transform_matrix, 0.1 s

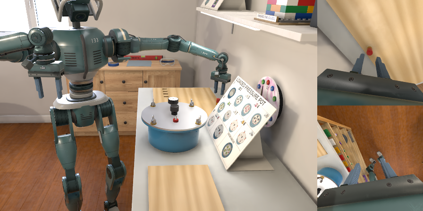R 444 -202 294, 0 0 -100, -51 -86 0, 58. L 264 759 92, -1 0 -100, -95 -32 1, 34. Base. Camera 1414 -282 635, -81 44 -39, 47 88 1
right matrix: 0.862 -0.507 -0.003 0.444 -0.507 -0.862 0.002 -0.202 -0.004 0.000 -1.000 0.294; gripper: 0.058
left matrix: 0.322 -0.947 -0.010 0.264 -0.947 -0.322 0.002 0.759 -0.005 0.008 -1.000 0.092; gripper: 0.034
base: 0.000 0.000 0.000

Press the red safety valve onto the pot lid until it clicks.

left matrix: 0.322 -0.947 -0.010 0.265 -0.947 -0.322 0.002 0.759 -0.005 0.009 -1.000 0.077
